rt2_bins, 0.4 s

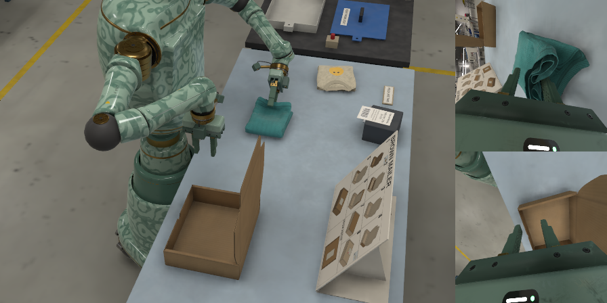R 295 -312 224, 1 0 -100, 100 4 1, 39. L 362 171 54, 5 -82 -57, -3 57 -82, 44. Base. Camera 796 -1519 1366, -25 71 -66, 95 33 -1

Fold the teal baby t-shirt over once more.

0 128 128 128 128 128 128 163 128 127 129 128 128 128 153 128 128 128
